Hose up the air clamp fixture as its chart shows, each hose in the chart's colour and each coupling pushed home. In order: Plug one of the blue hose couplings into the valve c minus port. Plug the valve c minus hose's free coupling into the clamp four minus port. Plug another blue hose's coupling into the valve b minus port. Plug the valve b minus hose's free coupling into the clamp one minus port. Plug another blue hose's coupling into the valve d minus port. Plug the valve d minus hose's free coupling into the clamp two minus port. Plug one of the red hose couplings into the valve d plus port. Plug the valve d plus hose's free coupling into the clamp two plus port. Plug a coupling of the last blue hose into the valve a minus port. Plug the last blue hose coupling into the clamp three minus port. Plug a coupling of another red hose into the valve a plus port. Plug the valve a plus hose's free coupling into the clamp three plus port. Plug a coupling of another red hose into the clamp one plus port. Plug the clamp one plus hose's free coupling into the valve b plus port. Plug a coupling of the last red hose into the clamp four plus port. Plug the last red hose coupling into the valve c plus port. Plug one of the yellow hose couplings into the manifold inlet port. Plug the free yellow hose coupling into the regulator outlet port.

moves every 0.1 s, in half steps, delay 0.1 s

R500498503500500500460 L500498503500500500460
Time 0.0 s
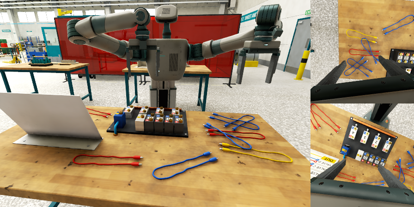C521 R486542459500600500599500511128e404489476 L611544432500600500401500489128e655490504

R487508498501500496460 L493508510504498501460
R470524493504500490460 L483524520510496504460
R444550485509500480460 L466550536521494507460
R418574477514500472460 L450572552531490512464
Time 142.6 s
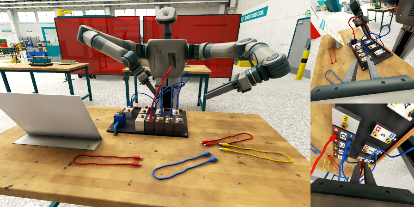C521 R506580480559580507485502599013e399493516 L560557428426554540547498588035e623510485

R508556509501504496500
R501530504
hold
R500504503
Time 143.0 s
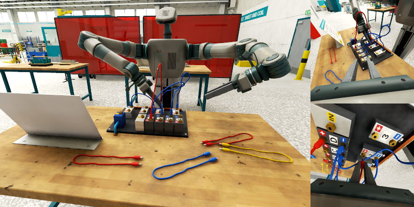C521 R509591482562578507489500599013e400500513 L560557428426554540547498588035e623510485

hold
hold
hold
hold
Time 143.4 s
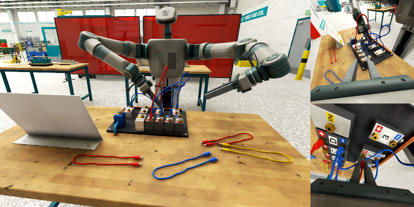C521 R509591481562578507489500599013e400500513 L560557428426554540547498588035e623510485

hold
R500504503
R501508504501500499500
R501514504
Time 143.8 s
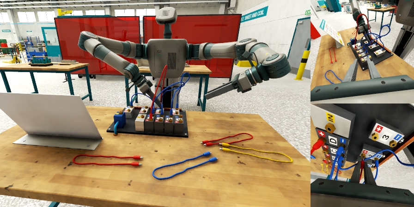C521 R509591481562578507489500599013e400500513 L560557428426554540547498588035e623510485

R501516504
R500516503
R500514503
R500510503
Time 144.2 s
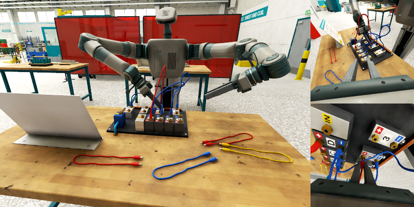C521 R509594482563577507489500599013e400503513 L560557428426554540547498588035e623510485

hold
hold
hold
hold
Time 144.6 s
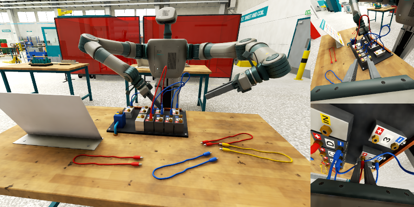C521 R510595482563577507489500599013e400504512 L560557428426554540547498588035e623510485

hold
R499506504
R499512504
R499520504
R499524504
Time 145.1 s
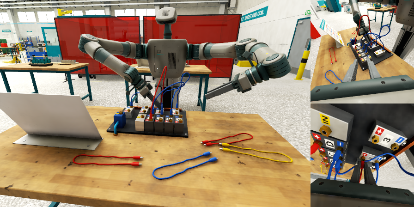C521 R510596482563577507489500599013e400504512 L560557428426554540547498588035e623510485

R499524504
R499526504
R499526504
hold
